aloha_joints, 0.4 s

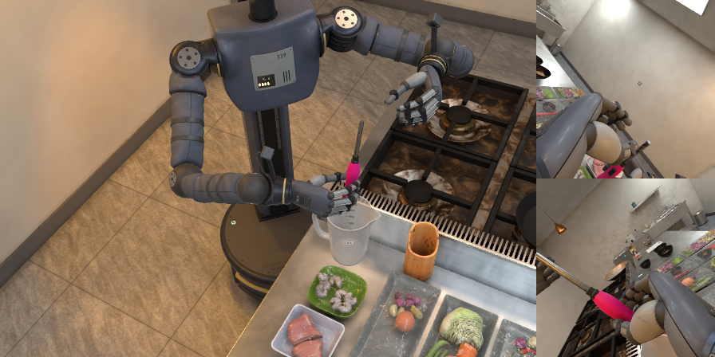R joints 53 17 -32 86 89 -49 42, 605 52 309, -27 95 -18, 95 29 11, 20, tips 15 27 124, 21 63 126, 4 62 125, -13 62 122, -28 59 109. L joints 64 57 -31 112 79 -41 90, 567 165 472, 23 -97 -11, -97 -21 -11, 24, tips 15 -27 124, 21 -67 125, 4 -66 125, -12 -67 122, -28 -69 109. Torso joints 688. Camera 1400 -258 1271, -67 10 -74, 25 96 -9
[1.125, 1.002, -0.544, 1.957, 1.373, -0.712, 1.575, 0.26, 0.015, -0.027, 0.124, 0.021, -0.067, 0.125, 0.004, -0.066, 0.125, -0.012, -0.067, 0.122, -0.028, -0.069, 0.109, 0.929, 0.295, -0.563, 1.510, 1.557, -0.855, 0.731, 0.21, 0.015, 0.027, 0.124, 0.021, 0.063, 0.126, 0.004, 0.062, 0.125, -0.013, 0.062, 0.122, -0.028, 0.059, 0.109, 0.688]

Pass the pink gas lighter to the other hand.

[1.110, 0.965, -0.528, 1.970, 1.267, -0.665, 1.706, 0.26, 0.015, -0.026, 0.125, 0.021, -0.067, 0.125, 0.004, -0.066, 0.125, -0.012, -0.067, 0.122, -0.028, -0.069, 0.109, 0.919, 0.224, -0.584, 1.583, 1.466, -0.736, 0.990, 0.06, 0.017, 0.055, 0.114, 0.020, 0.045, 0.120, 0.004, 0.057, 0.123, -0.013, 0.059, 0.120, -0.028, 0.059, 0.109, 0.687]
